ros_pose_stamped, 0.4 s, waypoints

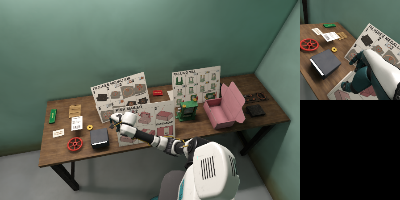R 515 -384 209, 17 11 -98, 76 -64 6, 37, tips 15 11 124, 15 83 126, 7 43 74, -10 41 66, -21 39 59. Base. Camera 175 234 1319, 11 -62 -77, -98 -22 3
pose: {position: {x: 0.5152, y: -0.3841, z: 0.2088}, orientation: {x: -0.901, y: -0.422, z: -0.102, w: 0.012}}
gripper: {position: 0.0368}
thumb: {thumb_x: 0.0149, thumb_y: 0.0113, thumb_z: 0.1243}
index: {index_x: 0.0155, index_y: 0.0829, index_z: 0.1256}
middle: {middle_x: 0.0065, middle_y: 0.0433, middle_z: 0.0738}
ring: {ring_x: -0.0101, ring_y: 0.0406, ring_z: 0.0655}
little: {little_x: -0.0215, little_y: 0.0389, little_z: 0.0594}
base: {forward: 0.0000, left: 0.0000, turn_left: 0.000}

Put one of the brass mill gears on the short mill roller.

pose: {position: {x: 0.5157, y: -0.3850, z: 0.2085}, orientation: {x: -0.902, y: -0.420, z: -0.101, w: 0.011}}
gripper: {position: 0.0370}
thumb: {thumb_x: 0.0150, thumb_y: 0.0104, thumb_z: 0.1246}
index: {index_x: 0.0156, index_y: 0.0827, index_z: 0.1257}
middle: {middle_x: 0.0058, middle_y: 0.0434, middle_z: 0.0736}
ring: {ring_x: -0.0102, ring_y: 0.0406, ring_z: 0.0654}
little: {little_x: -0.0207, little_y: 0.0390, little_z: 0.0589}
base: {forward: 0.0797, left: 0.0213, turn_left: -0.030}
